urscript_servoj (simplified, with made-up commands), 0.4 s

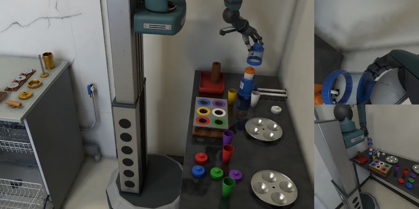R joints -23 50 130 -48 -47, 502 175 1102, 47 -28 -84, 51 86 0, 63, tips 15 8 125, 21 86 125, 4 86 125. Torso joints 964. Camera 242 -1271 1766, -13 80 -58, 99 16 0
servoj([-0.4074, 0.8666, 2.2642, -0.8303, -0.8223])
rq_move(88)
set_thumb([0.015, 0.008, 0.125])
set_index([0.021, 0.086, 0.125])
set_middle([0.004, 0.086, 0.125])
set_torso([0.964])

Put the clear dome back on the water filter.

servoj([-0.3673, 0.9331, 2.2979, -0.9302, -0.8255])
rq_move(128)
set_thumb([0.014, 0.028, 0.123])
set_index([0.020, 0.073, 0.125])
set_middle([0.004, 0.078, 0.124])
